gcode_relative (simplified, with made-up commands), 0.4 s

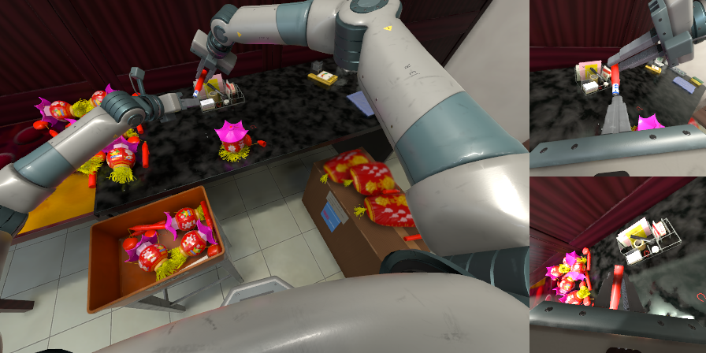R 882 32 219, 53 40 -75, -22 -79 -58, 20. L 784 73 184, 68 -56 -47, -41 -82 39, 0. Camera 127 -16 613, 55 -14 -82, -24 -97 0

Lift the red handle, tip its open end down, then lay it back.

T1 G91 G1 X0.6 Y-0.4 Z-5.0 A1.7 B3.2 C0.0 S13.8
T2 G91 G1 X0.3 Y0.0 Z-0.4 A0.0 B0.0 C0.0 S27.0
